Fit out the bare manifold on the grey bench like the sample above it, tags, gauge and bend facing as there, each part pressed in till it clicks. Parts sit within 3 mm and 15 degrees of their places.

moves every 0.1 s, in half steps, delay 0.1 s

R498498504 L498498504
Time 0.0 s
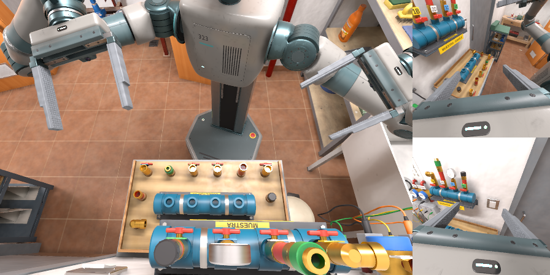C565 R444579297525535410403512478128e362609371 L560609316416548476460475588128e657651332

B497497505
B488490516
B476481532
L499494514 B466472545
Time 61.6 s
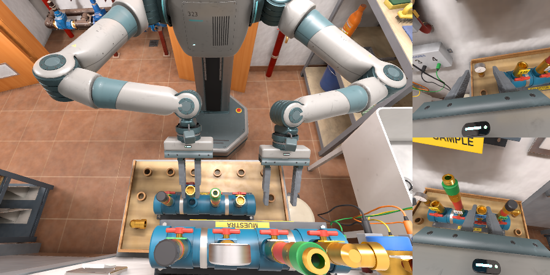C565 R481657274498567425400500503028e400603345 L548665268498562422400500502069e626632356

R495520482 L503544438
L500534468
hold
R498498504
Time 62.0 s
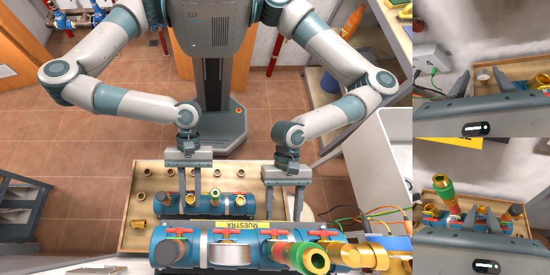C565 R481660270498566425400500502028e401606344 L549671258500562422400500500069e623635354

hold
hold
hold
hold
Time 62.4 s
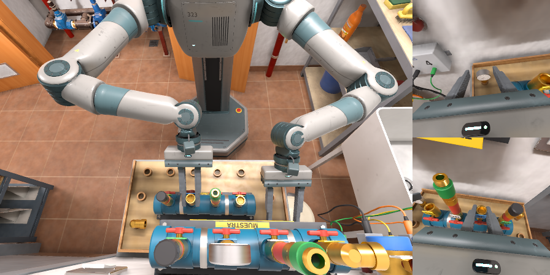C565 R481660270498566425400500502028e401606344 L549672258500562421400500500069e622636354

hold
R496496504 L496496504
L494496502
L494496502
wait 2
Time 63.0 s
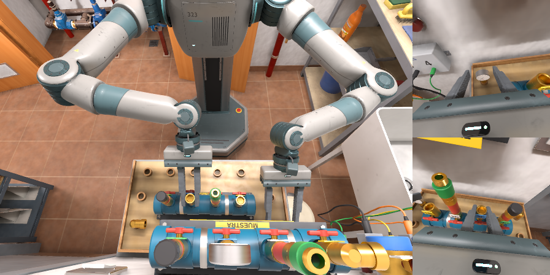C565 R481660271498566425400500502028e400606344 L548672258500562421400500500069e622636353

hold
R496502502
R494510502
R494518502
R496524502
R498530504
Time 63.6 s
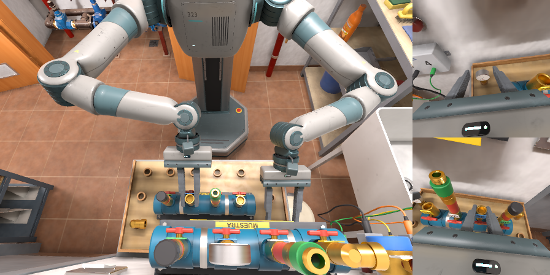C565 R480662270498566425400500502028e400607344 L548672258500562421400500500069e622636353

R498540504502500500500
R496556504504500502500
R496570504508500502500e510536493
R496566504e506528496
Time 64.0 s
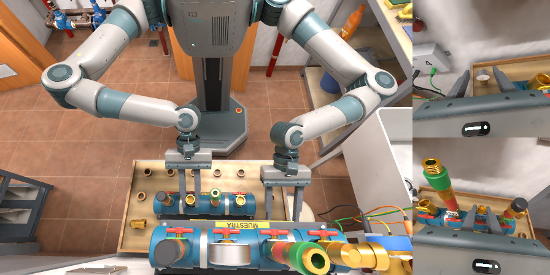C565 R480666271499566425400500502028e400610344 L549671258500562421400500500069e622636353

R496554504
R496530504506500500500
R496506502504500500500
R496498504502500500500
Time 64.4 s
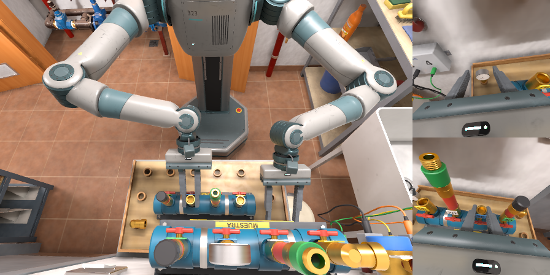C565 R480667271499565424400500502028e400611344 L548671258500562421400500500069e622636353

R496494504
R496492504
hold
hold
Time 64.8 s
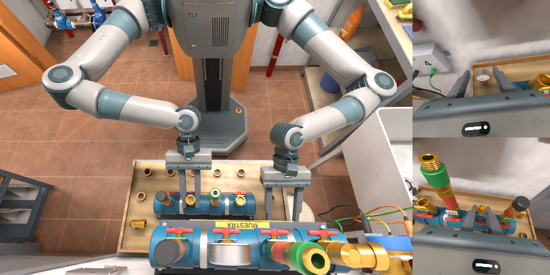C565 R480667271499566425400501502028e400610344 L549672257500562421400500500069e622636353

hold
hold
R498494504500500502518 L496522492500502500500
R498496502 L493546482
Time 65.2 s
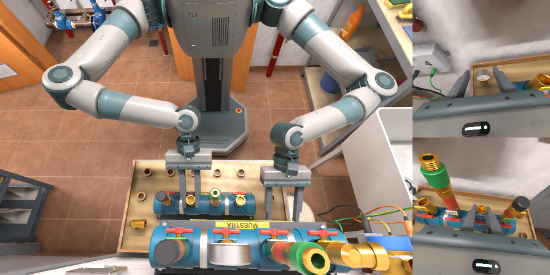C565 R480667271499566425400501502029e400610344 L549672257500562421400500500069e622636353

L493562476500504500500
R500500504 L497562476e486528497
R499480518 L497546484
R500454540 L498526492500502500460
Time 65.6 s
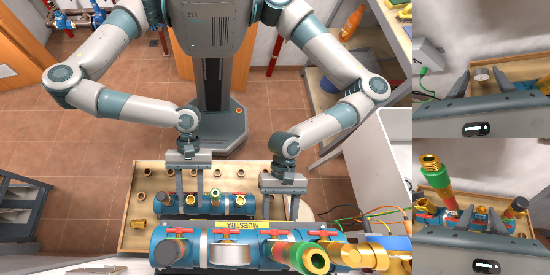C565 R480666271498566425400500502046e400610344 L548681254498562422400500502069e620640353

R499428564e489454511 L498510498500502500460
R496420582500500498510e483446515 L498502502500500500460
R473444588 L498500502500500500490
R442478583502500500513 L498496502500500498490
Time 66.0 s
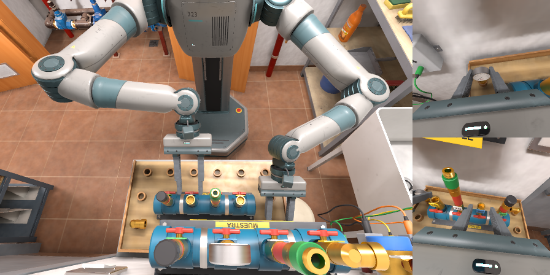C565 R480656280499566425400500502056e399604345 L548683253498562421400499502049e620641353

R407508561 L498478502500500498490
R382524538504500500500e391518556 L498450502
R367534521e383526566 L498412506
R362536511e378528577 L499384514
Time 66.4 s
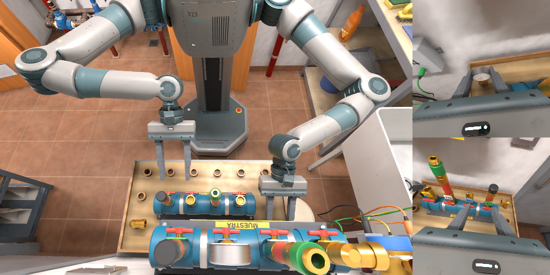C565 R466657289499566425400500502064e386603351 L548680253498562422400500502049e620640353

R362536501502500500500e386532580 L500376540
R365534489502500500503e396530582 L500384570
R378530461 L498416602
R396528432502500502500 L489448623
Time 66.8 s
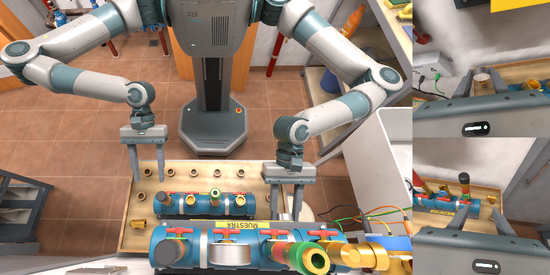C565 R445662288499567426400500502067e367607364 L548661259498562421400500502049e622631353

R429522402 L461468622e502486500
R458520382502500500500 L430472608e469486474
R480534385 L398470582e429484446
R491554400 L375468557e396482428
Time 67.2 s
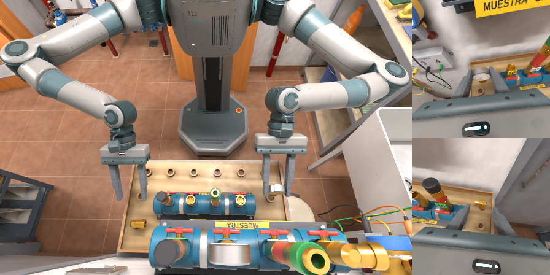C565 R434666273499568427400500501067e362610368 L541655277498561421400500503049e624628354

R496564432500500500500 L362466538e374480421
R500560460 L355462528e362478423
R501542484 L355460524e358468432
R504520494e508516492 L355460522e361438443
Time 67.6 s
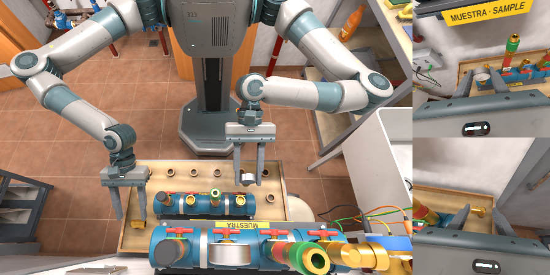C565 R433676262499569428400500501067e367615363 L520650283498562422400500502049e607625342

Re506508494 L357462522e365408455
L359462518e362412465
L360462504e364434473
L367464483
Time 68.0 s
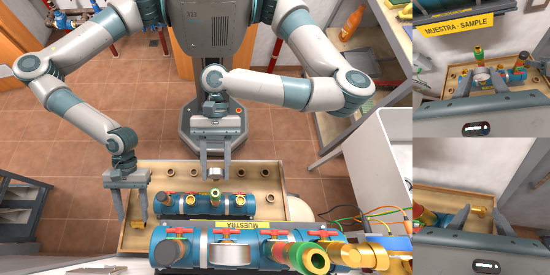C565 R433678261499569427400500501067e368617363 L497645286499562421400501502049e584613334

L397474447
L434488419
L470508418
L490522434
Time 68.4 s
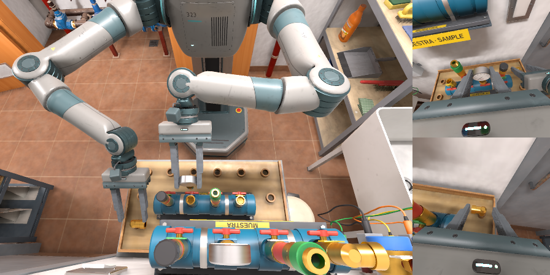C565 R433678261499569427400500502067e368617363 L480641277499562422400501502049e566608331

L502524462
L503518482
R500496504
hold
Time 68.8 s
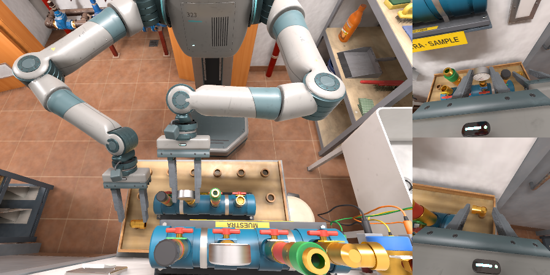C565 R433678261499569427400500501067e368617363 L479645271498562421400500502049e565610331

hold
R502498502
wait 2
L502498504
hold
R504498502 L504498504
R506498502 L506500504
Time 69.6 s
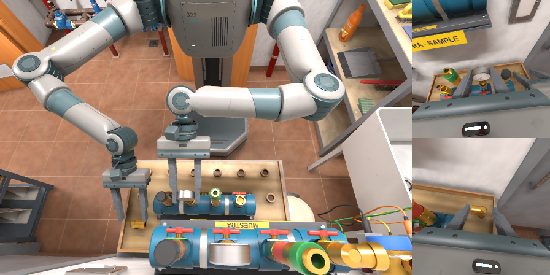C565 R433678261499569427400500501067e368617363 L479645270498562421400500502049e565611331

hold
hold
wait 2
L506502504498500502500
L508508504
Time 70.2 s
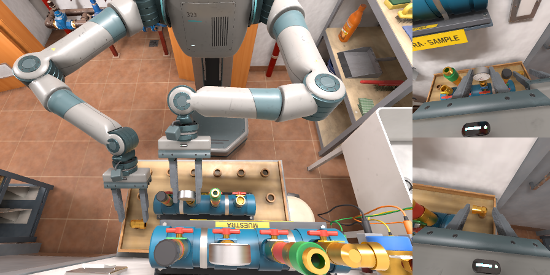C565 R433678261499569427400500501067e368617362 L480646271498562421400500502049e565611331

L508516502
L504522502500500502500
R502496502 L500530502
L500540504
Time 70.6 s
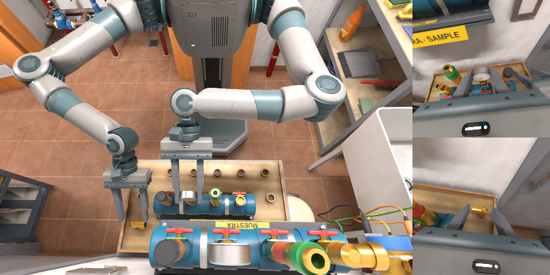C565 R433678261499569427400500501067e368617362 L481648270498561421400499502049e567613331

L504552502504498500500
L504558502506500500500
L504558502
L502546502
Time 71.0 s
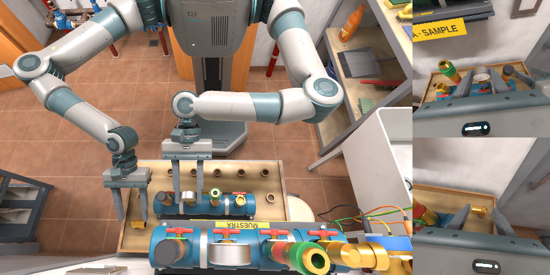C565 R433678262499568427400500501067e368617362 L480651271497560420400498502049e567616331

L502528502506500498500
L502508502504500498500e498492500
L504500502
L504496502
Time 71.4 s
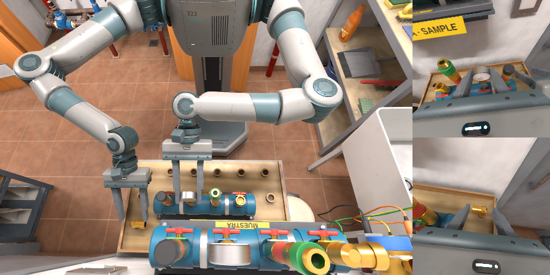C565 R433678261499569427400500501067e368617362 L480651271497560420400498502049e567616331

hold
L504494504
hold
hold
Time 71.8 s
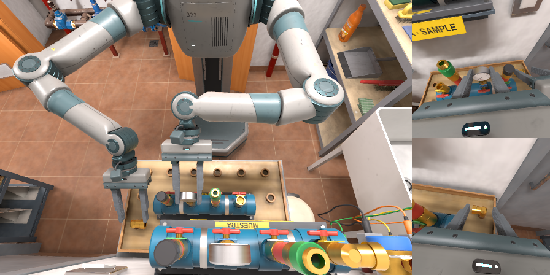C565 R433678261499569427400500501067e368617362 L480652271497561421400498502049e567615331

hold
R506510492 L504496504500500500519
R507522482500502500500
R507538478 L502498504
R505544476 L502498504
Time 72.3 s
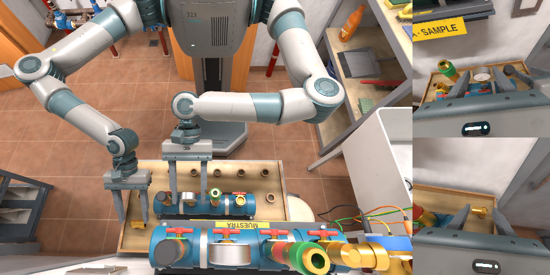C565 R434679260499569427400500502067e369617362 L481651271497561421400498502068e567615331

R503538484 L501480518
R502522492498500500460 L502456540
R502508500498500500460 L504430570
R502500502500500500460 L509420592500500500505e498450504
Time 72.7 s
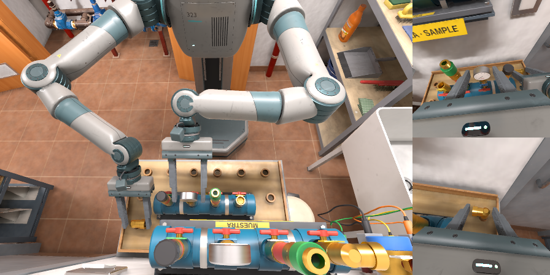C565 R434686256499569427400500502055e371621360 L480649273497561421400498502068e567613331

R502500502500500500490 L535436598e527432511
R502496502500500502490 L567460595e557442515
R502476502500500502490 L604482576e593462521
R502452506e500470500 L629492557e620482528
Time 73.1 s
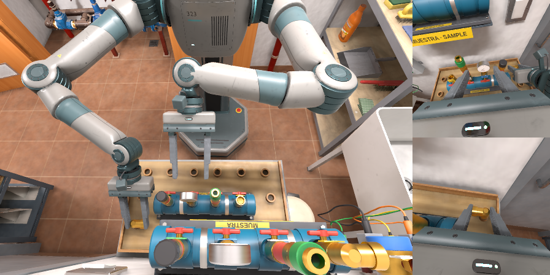C565 R434686256499568427400501502050e371622360 L484638287497561421400498503073e570604332

R503420524e490452509 L644494540
R503406552e479448519 L652494534500498498503
R505418588e462460534 L652494532
R504444618e454470543 L652492532
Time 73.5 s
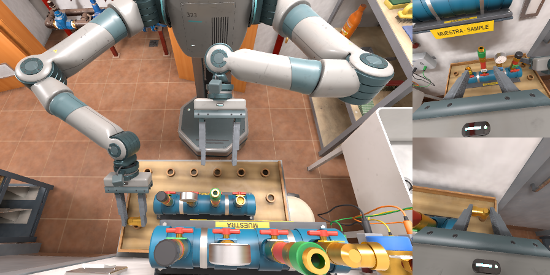C565 R434677259498569427400500502050e370616361 L505637294497561421400498503076e591602337

R507470636e452482545 L650494530
R514484643e462490538 L650494528502500500500
R537484636e483494517 L650494528
R565478621e511488489 L650494528
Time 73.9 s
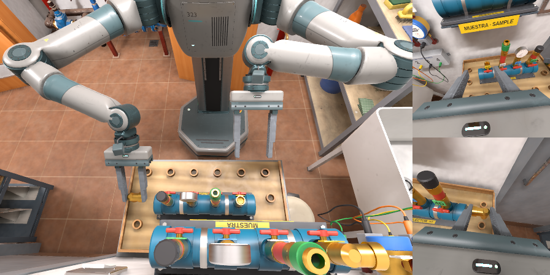C565 R435670278498568427400500502050e362612368 L528636299497561421400499502076e614603348

R595468585e554482453 L650494528
R619462550e586476427 L642498524
R635458519e610470414 L619506516
R642456502e623466413 L589512507
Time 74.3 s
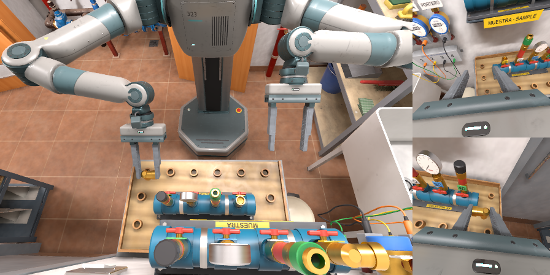C565 R447666294498569427400500502050e367609364 L552636303497561421400499503076e637606367

R642454494e628464421 L552510501
R642454492e632466429
R640452490e637472437 L508500502
R640452490e635468447
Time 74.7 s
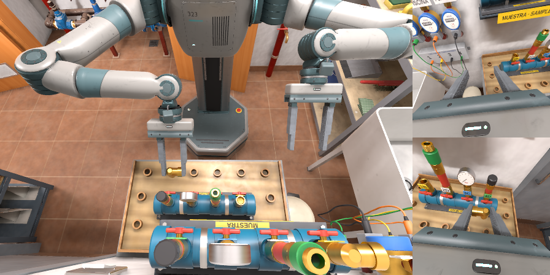C565 R470659293498569428400499503050e387603351 L563638303497561421400499503076e646609378

R640452490498500498500e638472454
R642454490e638472462 L498498504
R642452490e637474471
R639452486e637476479
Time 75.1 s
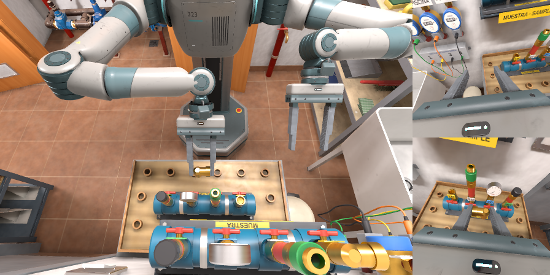C565 R492652291498569427400500503050e409598343 L564638303498561421400499502076e646609378

R635454475e633482485
R624458455e624488491
R592470427e596498495
R555484405
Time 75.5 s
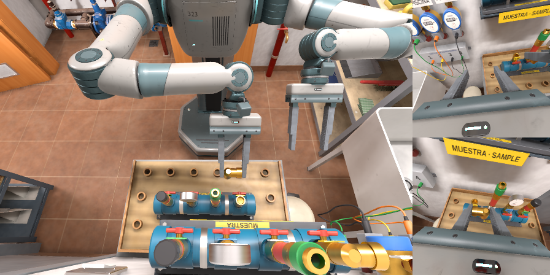C565 R514646287498569427400500503050e431595340 L564638303498561421400499502076e646609378

R523504411498498498500
R504520432
R496524462
R495518484
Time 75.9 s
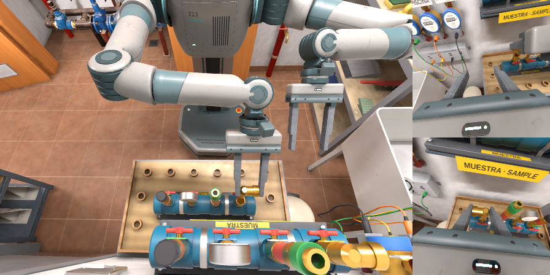C565 R522645273498569428400500502050e439596339 L564638303498561421400499502076e646609378

R498508496
hold
hold
hold
